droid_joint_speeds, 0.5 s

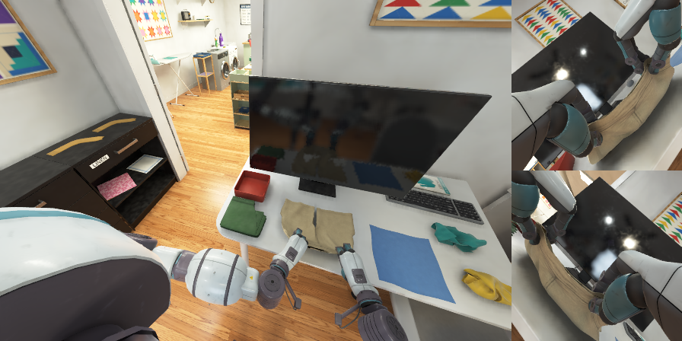R joints -12 37 -23 120 -36 -18 49, 494 -160 367, 67 8 -74, 65 42 63, 0, tips 27 56 151, 31 74 157, 6 61 151. L joints 24 38 -77 119 -54 -71 76, 473 22 365, 67 8 -74, -73 26 -63, 0, tips 20 -52 151, 25 -71 155, 6 -67 153. Torso joints 569. Base. Head 25 43. Camera 101 36 1080, 66 31 -68, 43 -90 0

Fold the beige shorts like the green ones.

[-0.29, -0.46, 0.37, -0.14, -0.39, 0.54, -0.03, 1.00, 0.000, 0.000, 0.000, 0.000, 0.000, 0.000, 0.000, 0.000, 0.000, -0.12, -0.04, -0.07, -0.15, -0.39, -0.02, 0.20, 1.00, 0.000, 0.000, 0.000, 0.000, 0.000, 0.000, 0.000, 0.000, 0.000, 0.000, 0.000, 0.000, 0.000, 0.00, 0.00]
